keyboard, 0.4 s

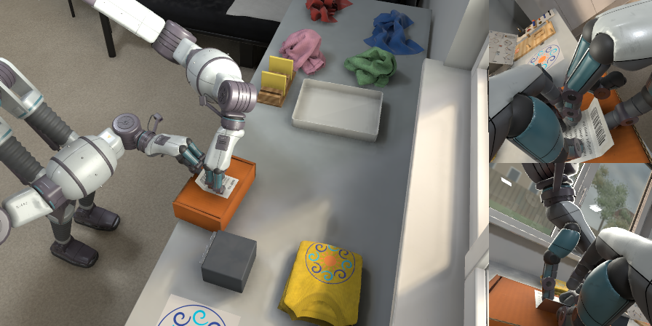R -116 991 840, 69 65 -31, 50 -75 -44, 16, tips 22 30 152, 23 80 155, 9 54 92. L -72 1010 820, 0 100 0, 28 0 96, 20, tips 23 -38 153, 30 -78 154, 6 -78 154. Base. Camera 1830, 0 75 66, 100 0 0

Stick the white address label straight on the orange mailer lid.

R> x7 thumb 0 4 1 L> x8 thumb 2 -6 -1 index 0 4 -1 middle 0 1 0
